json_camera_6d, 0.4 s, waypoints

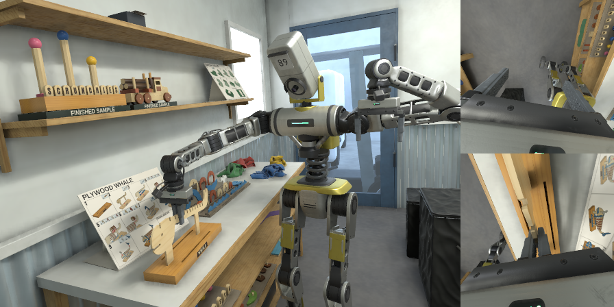R -180 238 1091, 10 97 22, -94 2 34, 6. L 468 -51 968, 9 98 18, -79 -4 61, 110. Base. Camera 553, -9 -98 -18
{"right": {"position": [-0.180, 0.238, 1.091], "rotation": [-0.322, 0.243, -0.915, -0.942, 0.016, 0.336], "gripper": 0.006}, "left": {"position": [0.468, -0.051, 0.968], "rotation": [-0.608, 0.192, -0.770, -0.789, -0.040, 0.613], "gripper": 0.110}, "base": [0.000, 0.000, 0.000]}

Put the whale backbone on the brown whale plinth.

{"right": {"position": [-0.181, 0.243, 1.092], "rotation": [-0.321, 0.242, -0.915, -0.942, 0.015, 0.335], "gripper": 0.024}, "left": {"position": [0.467, -0.050, 0.967], "rotation": [-0.608, 0.193, -0.770, -0.789, -0.040, 0.613], "gripper": 0.110}, "base": [0.000, 0.000, 0.000]}
